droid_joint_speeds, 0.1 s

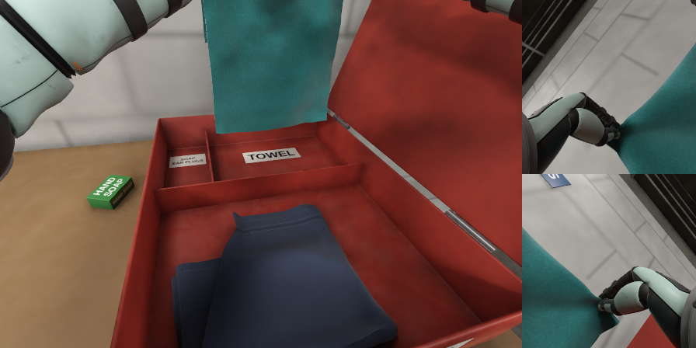R joints 140 56 -104 51 42 -13 82, 837 -210 1257, 89 15 -43, 42 9 90, 0, tips 13 33 105, 19 45 106, 4 43 106. L joints 132 26 -63 44 27 -68 85, 800 17 1256, 89 15 -43, -43 -4 -90, 0, tips 12 -31 105, 18 -40 105, 3 -41 106. Torso joints 92. Base. Head -6 17. Camera 276 -10 1195, 79 -10 -61, -9 -99 3

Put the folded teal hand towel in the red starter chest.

[-0.13, -0.20, 0.00, -0.35, -0.03, 0.19, -0.06, 1.00, 0.000, 0.000, 0.000, 0.000, 0.000, 0.000, 0.000, 0.000, 0.000, -0.03, -0.12, -0.09, -0.28, -0.21, 0.26, 0.09, 1.00, 0.000, 0.000, 0.000, 0.000, 0.000, 0.000, 0.000, 0.000, 0.000, 0.000, 0.000, 0.000, 0.00, 0.00, 0.00]
